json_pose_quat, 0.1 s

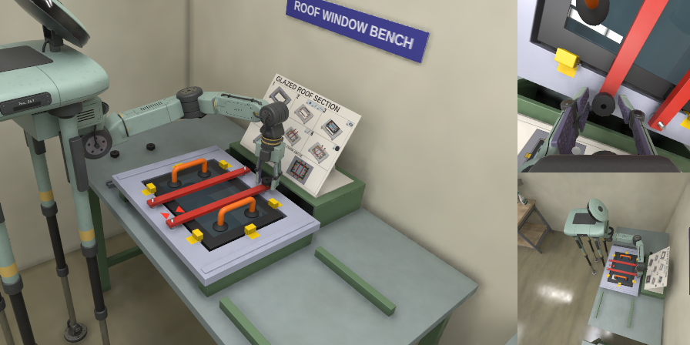R 600 -451 129, 0 0 -100, -30 95 0, 48. Base. Camera -386 -1246 953, 65 55 -53, 68 -73 8
{"arm": {"position": [0.600, -0.451, 0.129], "rotation": [0.000, -0.151, 0.989, 0.000], "gripper": 0.048}, "base": [0.000, 0.000, 0.000]}

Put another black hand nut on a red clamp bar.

{"arm": {"position": [0.600, -0.451, 0.132]}}
